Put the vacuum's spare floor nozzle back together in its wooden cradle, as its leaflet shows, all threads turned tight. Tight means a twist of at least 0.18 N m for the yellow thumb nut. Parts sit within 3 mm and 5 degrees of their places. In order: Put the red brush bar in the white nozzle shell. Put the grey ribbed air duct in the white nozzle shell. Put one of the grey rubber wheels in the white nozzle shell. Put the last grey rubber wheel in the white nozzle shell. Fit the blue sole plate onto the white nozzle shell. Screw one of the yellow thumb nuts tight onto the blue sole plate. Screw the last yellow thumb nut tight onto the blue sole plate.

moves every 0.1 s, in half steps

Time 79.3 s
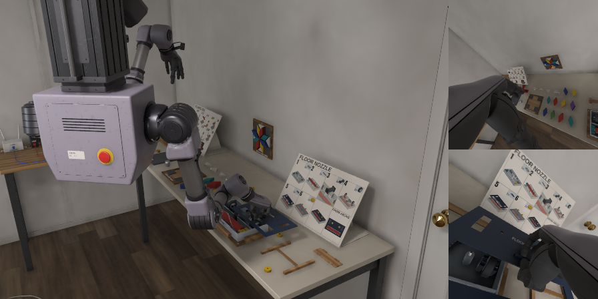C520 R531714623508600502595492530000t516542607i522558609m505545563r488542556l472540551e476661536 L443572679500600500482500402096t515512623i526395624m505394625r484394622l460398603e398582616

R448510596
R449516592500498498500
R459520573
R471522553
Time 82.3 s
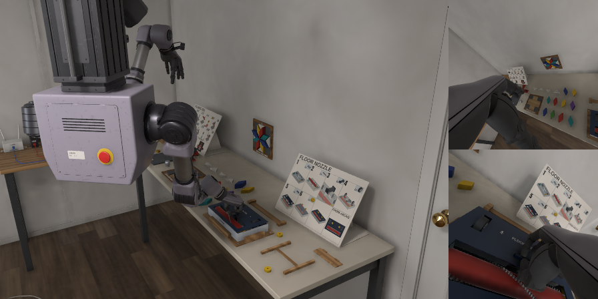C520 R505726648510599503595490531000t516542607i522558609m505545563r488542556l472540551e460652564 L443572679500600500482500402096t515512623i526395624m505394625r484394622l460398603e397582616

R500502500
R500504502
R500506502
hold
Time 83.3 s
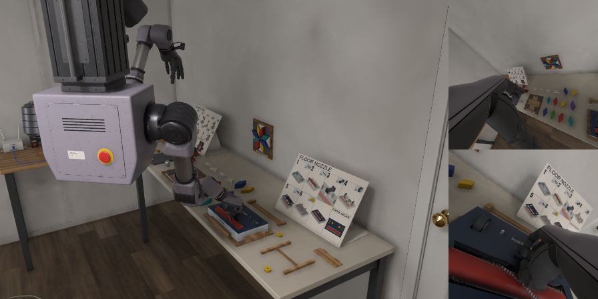C520 R505727649509600503595490531000t515542607i522558610m505545563r488542556l472540551e461651565 L443572679500600500482500402096t515512623i526395624m505394625r484394622l460398603e397582616

Rt501499500i500501500
Rt500498500i500501500
Rt500493501i500505499m500500501
Rt500488502i501506499m500499505r500498505l500499504
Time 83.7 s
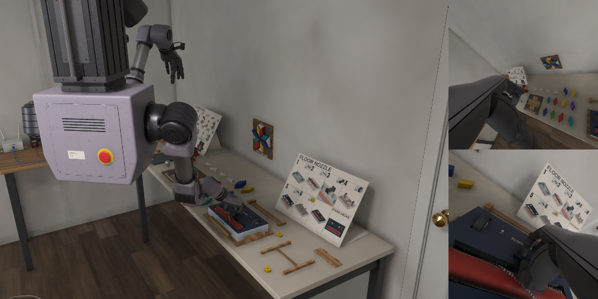C520 R505727649510599503595490531000t515541607i522561610m505545563r488542556l472540551e461651565 L443572679500600500482500402096t515512623i526395624m505394625r484394622l460398603e397582616

Rt500486503i500504500m500500506r500497506
Rt500487502i500500501m500500506r500498508l500499505
R496494496t501489501i500498501m500500506l500499505
R498474498t500492501i500498500m500499505r500500504
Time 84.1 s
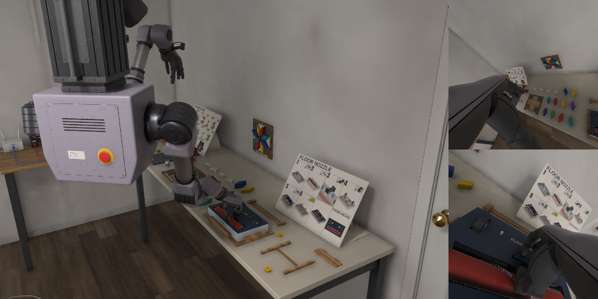C520 R505725648509600503595490531013t516525609i522563610m505544571r489540564l473538558e461652565 L443572679500600500482500402096t515512623i526395624m505394625r484394622l460398603e397582616

R498458498t500498500
R500446502t500505500m500500502l500500501
R500458500t500506500
R500478500
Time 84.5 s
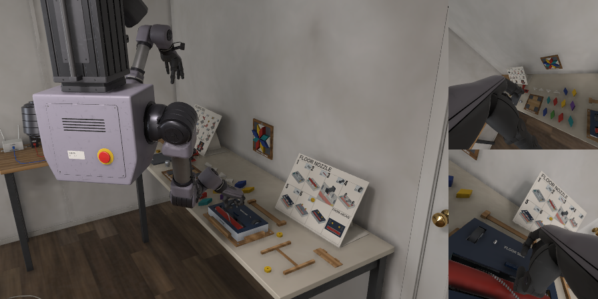C520 R505716649510599503595490531010t516528609i522563610m505544574r489540566l473538559e459653561 L443572679500600500482500402096t515512623i526395624m505394625r484394622l460398603e397582616

R500496498
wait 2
Rt500500501i500501502m500500501
Rt499494508i501510511m500501512
Rt499479515i502526516m500514535
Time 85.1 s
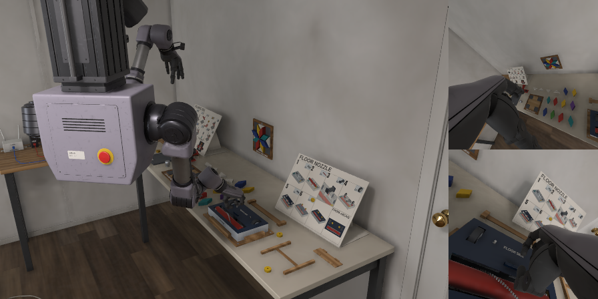C520 R505716648510599503595490531011t516529611i522565613m505543577r489540566l473538559e458653561 L443572679500600500482500402096t515512623i526395624m505394625r484394622l460398603e397582616

Rt499467514i503536512m500537547
Rt500467507i503530504m500557538
Rt500477499i501515499m500545517
Rt501489498i501506499m500527502
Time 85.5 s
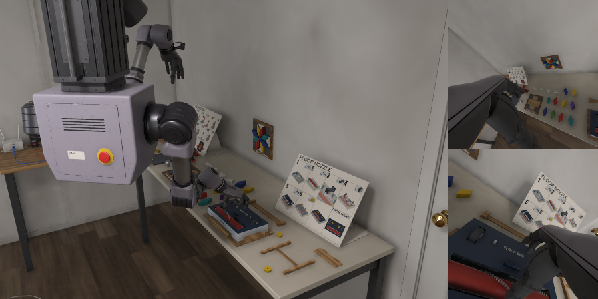C520 R505716648510599503595490531092t515492624i526603625m505594626r489540566l473538559e458653561 L443572679500600500482500402096t515512623i526395624m505394625r484394622l460398603e397582616

Rm500512499
hold
Rt500499500i500501500m500504500
Rt500501500i500497501m500499500
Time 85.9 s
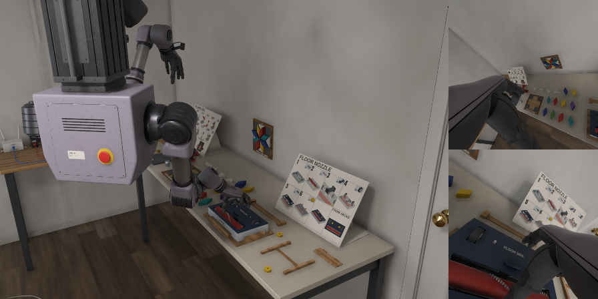C520 R505716648510599503595490531096t515488623i526605624m505605625r489540566l473538559e458653561 L443572679500600500482500402096t515512623i526395624m505394625r484394622l460398603e397582616

R506498483500488502500t500504501i499493501m500495500
R514494460500474502500t500508501i499490501m500491500
R525494431498456502500t500511501i499491499m500490500
R533494410498438502500t500512501m500489500
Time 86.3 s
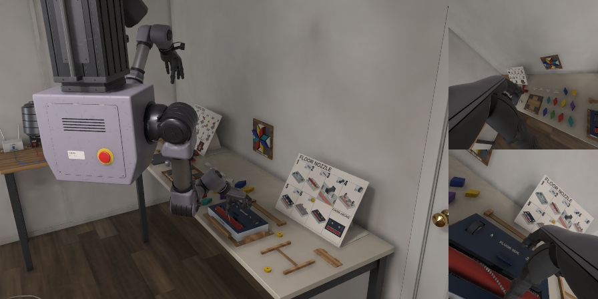C520 R507715643508600504590491543090t515493624i525595627m505599625r489540566l473538559e460659549 L443572679500600500481500402096t515512623i526395624m505394625r484394622l460398603e397582616

R538496400498430502500i500495499m500489500
R538496398498430502500i499494500m500489500
R538496400498430502500t499502498i499491500m500489500
R536500402498430502500t499504499i499489500m500489500
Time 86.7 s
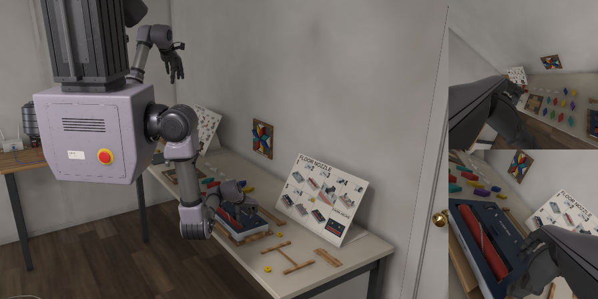C520 R516714620504600506554493584066t515504625i524586625m505584625r489540566l473538559e474662520 L443572679500600500481500402096t515512623i526395624m505394625r484394622l460398603e397582616

R536502402498432500500t500508499i499489500m500489500
R536504400498432500500t500510500i499494500m500495500
R538506398496432502500t500511500i500495500m500496500
R538508400496432502500t500501500i500499500m500499500
